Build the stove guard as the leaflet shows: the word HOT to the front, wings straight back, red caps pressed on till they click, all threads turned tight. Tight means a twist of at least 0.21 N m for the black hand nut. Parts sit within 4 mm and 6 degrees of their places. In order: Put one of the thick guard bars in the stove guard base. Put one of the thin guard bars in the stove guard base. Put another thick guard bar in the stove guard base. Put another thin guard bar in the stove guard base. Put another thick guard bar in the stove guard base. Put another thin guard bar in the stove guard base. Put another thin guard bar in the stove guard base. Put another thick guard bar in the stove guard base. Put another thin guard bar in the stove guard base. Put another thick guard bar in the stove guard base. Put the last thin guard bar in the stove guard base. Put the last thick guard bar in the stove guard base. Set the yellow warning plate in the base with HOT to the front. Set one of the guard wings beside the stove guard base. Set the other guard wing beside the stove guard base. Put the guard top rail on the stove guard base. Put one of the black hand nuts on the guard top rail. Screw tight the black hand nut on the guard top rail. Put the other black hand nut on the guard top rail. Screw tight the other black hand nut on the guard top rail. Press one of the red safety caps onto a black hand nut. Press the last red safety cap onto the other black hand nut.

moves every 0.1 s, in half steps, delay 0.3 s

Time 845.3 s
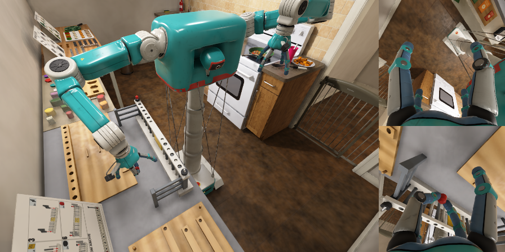C544 R461646340519598511458498591011t500488622i575500622m500512622r425500621e400574384 L594579426500600500417499445126t500573623i573500623m500427623r427500623e649536473

R607480507491492495500
R599488509491494495500
R586498508494494496500
R559510506497496497500
R530520505497498497500
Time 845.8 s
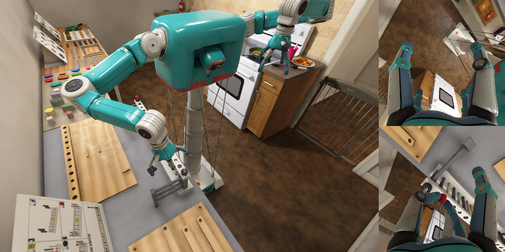C544 R493639341522597505450507586011t500488622i575500622m500512622r425500621e415585372 L594579426500600500417499445126t500573623i573500623m500427623r427500623e649536473

R510516504
R501504502
hold
hold
hold
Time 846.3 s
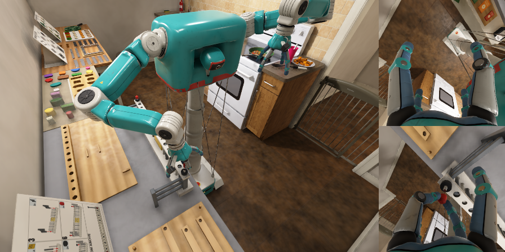C544 R504642342524597503448510585011t500488622i575500622m500512622r425500621e425592367 L594579426499600500417499445126t500573623i573500623m500427623r427500623e649536473

hold
hold
R498500501501500502500
R498502496499500503500
R500504494499500503500
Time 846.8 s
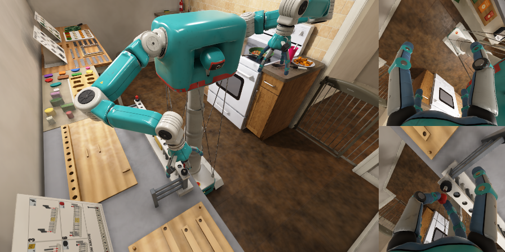C544 R504642342524597503448510585011t500488622i575500622m500512622r425500621e425592368 L594579426499600500417499445126t500573623i573500623m500427623r427500623e649536473

R497504493500500504500
R498506494
R497506499
R498508501
R498508501
